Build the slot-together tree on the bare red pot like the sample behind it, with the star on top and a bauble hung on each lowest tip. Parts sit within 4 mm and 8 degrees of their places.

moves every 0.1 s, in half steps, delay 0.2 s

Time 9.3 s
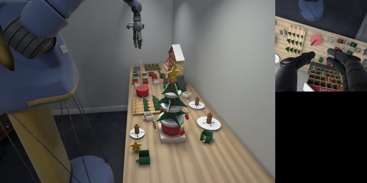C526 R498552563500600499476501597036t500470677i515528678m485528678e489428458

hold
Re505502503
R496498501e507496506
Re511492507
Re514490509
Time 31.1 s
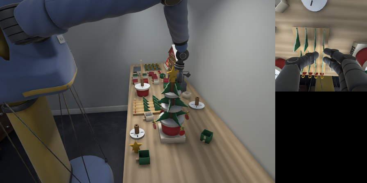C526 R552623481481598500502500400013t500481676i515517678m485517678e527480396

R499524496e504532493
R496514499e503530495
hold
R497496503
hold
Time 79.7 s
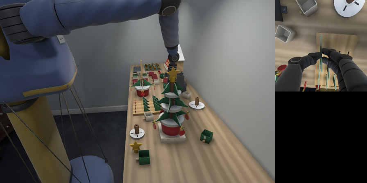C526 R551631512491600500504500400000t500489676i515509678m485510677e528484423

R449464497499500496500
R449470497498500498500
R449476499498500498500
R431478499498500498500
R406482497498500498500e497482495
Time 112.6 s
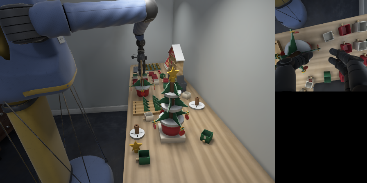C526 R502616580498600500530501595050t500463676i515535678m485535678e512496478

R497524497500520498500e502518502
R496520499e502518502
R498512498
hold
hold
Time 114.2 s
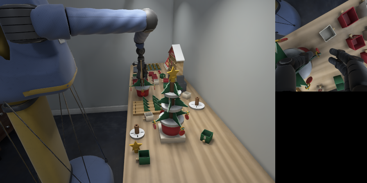C526 R502632580500600500547500588050t500463676i515535678m485535678e512507479

R504498499
hold
hold
hold
R492492500
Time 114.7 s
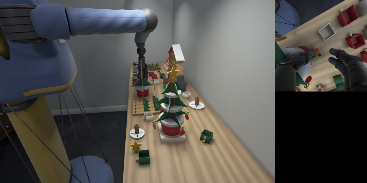C526 R503632580500600500547500588050t500463676i515535678m485535678e512507479

R486486499
R488478499
R494470499
R498468500
R498474500e500482502
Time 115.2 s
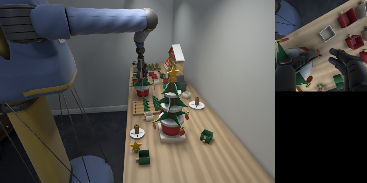C526 R501628580500600500547500588050t500463676i515535678m485535678e512504478

R498484500
hold
hold
hold
hold
R497486503
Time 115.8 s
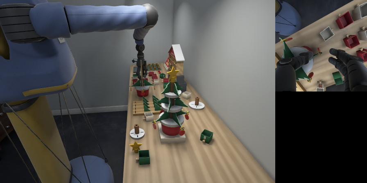C526 R501624579500600500547500588050t500463676i515535678m485535678e512501478

R496474507500498498500
R497468514500486498500
R496470516500474500500
R495472515500470500500
R497474512500470500500
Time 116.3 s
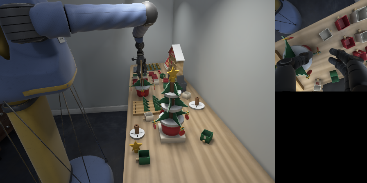C526 R501618582500600500538500593050t500463676i515535678m485535678e511497480

R498472510500466500500
R498472508500462500500e488466516
R502474498500462500500
R507478489500464500500
R510488484500470500500
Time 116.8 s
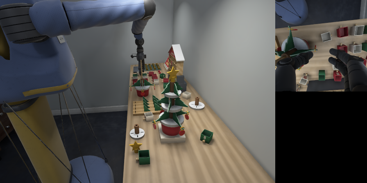C526 R501612584500600500505500600050t500463676i515535678m485535678e509488482

R508498481500474500500
R506512481500470500500
R501522486500464500500
R498524491500466500500
R497524497500474498500
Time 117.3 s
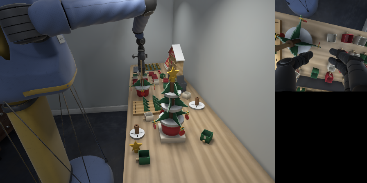C526 R504613580500600500475500597050t500463676i515535678m485535678e510486479

R494530501500474498500e493506515
R492536500500472500500
R494530501500482500500
R498522500500494500500
R498510500
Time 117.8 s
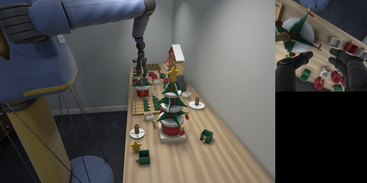C526 R503622579500600500453500588050t500463676i515535678m485535678e509488481

hold
hold
hold
hold
R498510502
R498524502
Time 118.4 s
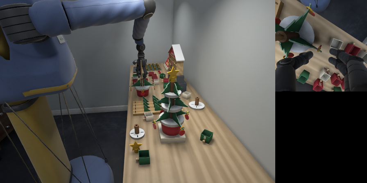C526 R503624579500600500452500588050t500463676i515535678m485535678e509489482

R498530500
R498526500
R496518499
R496510499
R496504499
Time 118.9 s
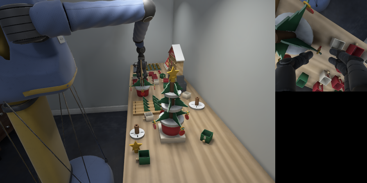C526 R502630580500600500453500588050t500463676i515535678m485535678e509494483

R494498499
R494496501
R494498501
R492498500
hold
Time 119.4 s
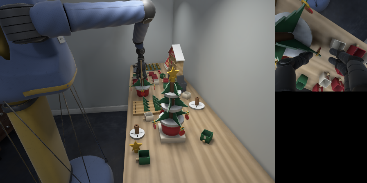C526 R502631580500600500452500588050t500463676i515535678m485535678e509495483

R496496499
R496498499
hold
hold
hold
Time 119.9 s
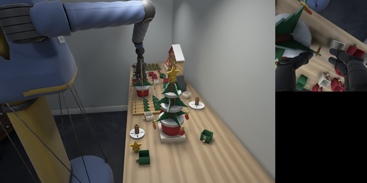C526 R501631580500600500452500588050t500463676i515535678m485535678e509495483

R496498499
R494498499
R494498499
R494496499
hold
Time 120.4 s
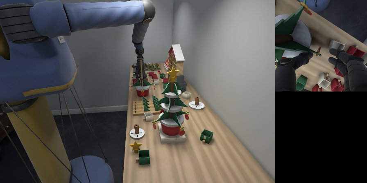C526 R500632580500600500452500588050t500463676i515535678m485535678e509495483

hold
hold
hold
R496498501
R494498501
hold
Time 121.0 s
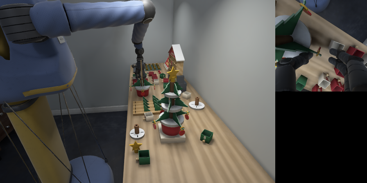C526 R500631580500600500452500588050t500463676i515535678m485535678e509495483

hold
hold
R502496498
R506490499
R504476499
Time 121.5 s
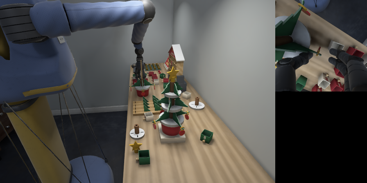C526 R499631580500600500452500588050t500463676i515535678m485535678e509495483

R500462500e498472500
R500460500e498472500
R500462502500504500500
R503462507500516500500
R508460512500528500500
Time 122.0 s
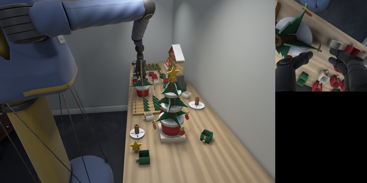C526 R501624580500600500453500588050t500463676i515535678m485535678e509488482

R508466510500532500500
R506472510500530500500
R501472504500534500500
R493468503500538500500
R487476495498532500500e503502495
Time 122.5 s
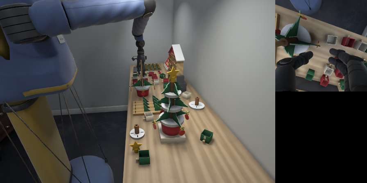C526 R503615582500600500477500597050t500463676i515535678m485535678e510488481

R482488490500526500500e503502495
R483504486500528500500
R485516486500532500500
R490522490500532500500
R497526495500528500500
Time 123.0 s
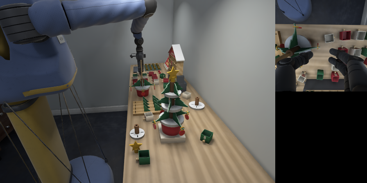C526 R499613580501600500508500600050t500463676i515535678m485535678e511490478

R498534498500528502500
R500536500500528500500
R500532500500520500500
R498522500500510500500
R498510500
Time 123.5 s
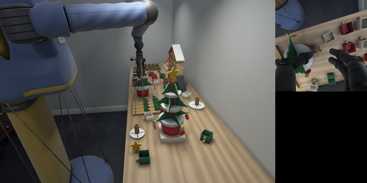C526 R499621579500600500534500594050t500463676i515535678m485535678e512500478

Re499498504
hold
R498498500
hold
hold
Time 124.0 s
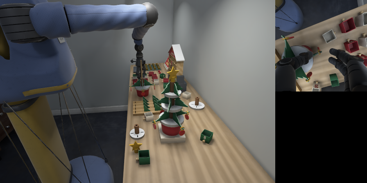C526 R499624579500600500537500593050t500463676i515535678m485535678e512500478

hold
R498510502
R498522502
R498528502
R500528502
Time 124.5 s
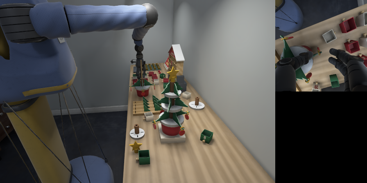C526 R499627579500600500537500593050t500463676i515535678m485535678e512502479

R500522502
R500512500
R500504500
R502500498
R504498499
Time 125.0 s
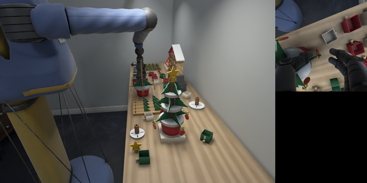C526 R499632580500600500537500593050t500463676i515535678m485535678e511506479

hold
R500496500
hold
hold
hold
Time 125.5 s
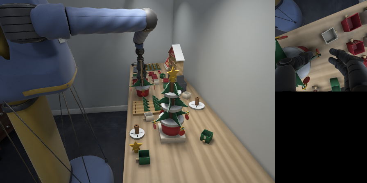C526 R500632580500600500537500593050t500463676i515535678m485535678e511506479

R500498500
hold
R500498500
R500498500
hold
hold
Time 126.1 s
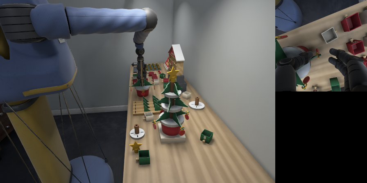C526 R501632580500600500537500593050t500463676i515535678m485535678e511506479

hold
R494496499t500508500i500491500m500493500
R490490500t500502500i500498500m500499500
R492476500t500509498i500493498m500494499
R496462499t500505500i500495500m500496500e502476500
R500460500t500504500e502472500
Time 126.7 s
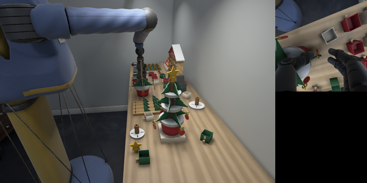C526 R500631580500600500537500593042t500467676i515531678m485532678e511505479

R502464498500500502500t500502501i500497501m500497501
R517468496498500508500t500502500i500498500m500497500
R534468493499500514500t500505499i500495499m500496500
R537478492501498515500t500513496i500489497m500491497
R534484487501498513500t500501500i500498500m500499500
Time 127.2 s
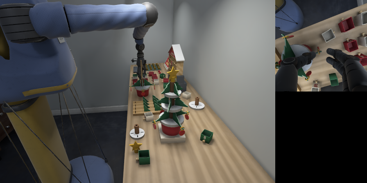C526 R503621579496600500537502593031t500473676i515526678m485527678e513499477

R545488471500498516500t500496502i500503501m500501501
R559490458500496518500e515498471
R558494454500496516500e512478476
R547498455499498512500t500499500e511480480
R538500459500500508500e508496481
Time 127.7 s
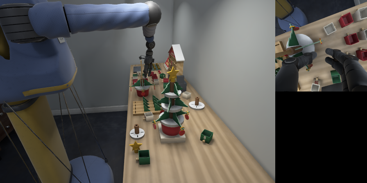C526 R516618572481598500534507594028t500474677i515524678m485525678e516497469

R534504460500498508500
R544508452500498508500
R545514445500498510500
R539512453500498510500
R522516466499498506500
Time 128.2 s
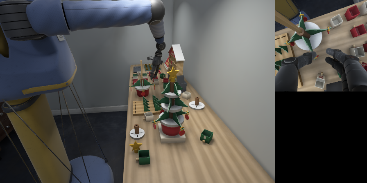C526 R528619560472596499531510594028t500474677i515524678m485525678e520497461

R510522476497500503500
R504526480499500504500
R500526490
R497520497
R494512501
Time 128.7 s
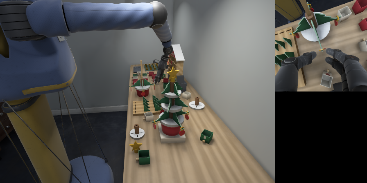C526 R533626552466594499530512595028t500474677i515524678m485525678e521502459

hold
hold
hold
hold
R493506505500498500500
R488514506
